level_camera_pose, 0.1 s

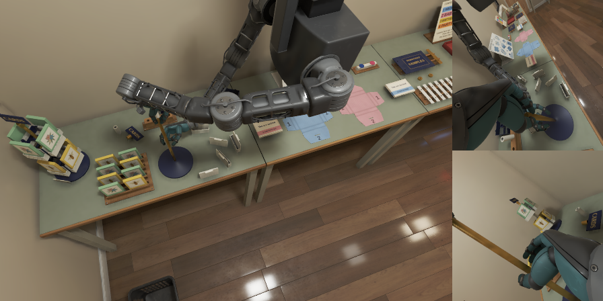R -291 1117 641, -19 -3 -98, -98 0 19, 32, tips 15 23 124, 24 71 125, 6 70 125, -10 40 66. L -292 918 634, -24 96 -15, -80 -28 -53, 6, tips 18 -35 124, 25 -55 125, 6 -56 126, -10 -43 56. Base. Camera 1311, -1 88 47, 100 1 0
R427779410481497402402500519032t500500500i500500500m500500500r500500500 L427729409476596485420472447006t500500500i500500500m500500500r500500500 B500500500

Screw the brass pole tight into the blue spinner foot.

L427729408472596495406471483000t498479492i497510496m499511495
